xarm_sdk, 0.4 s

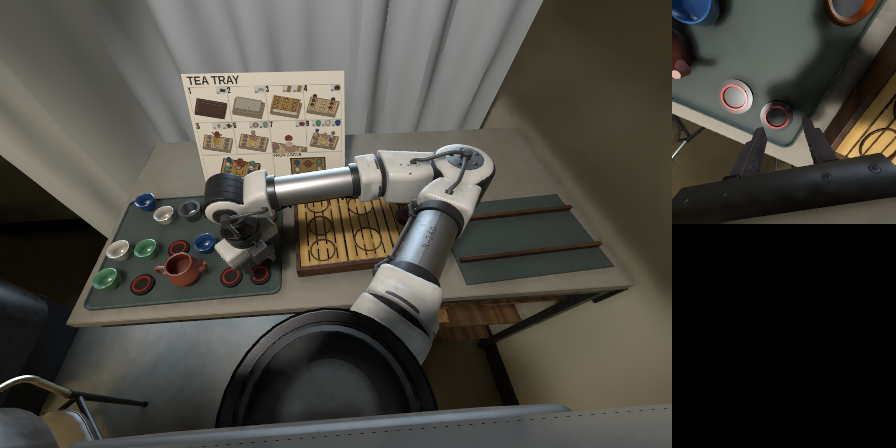R 530 147 61, 1 0 -100, 67 -74 1, 48. Base. Camera 242 -5 606, 58 -4 -82, -6 -100 0
arm.set_servo_cartesian([529.5, 147.4, 60.5, 179.5, -0.3, 42.1])
arm.set_gripper_position(372)
base.move(0.0, 0.0, 0.0)

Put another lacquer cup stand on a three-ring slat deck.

arm.set_servo_cartesian([527.1, 156.6, 48.2, 179.4, -0.3, 43.3])
base.move(0.0, -0.1, 0.0)
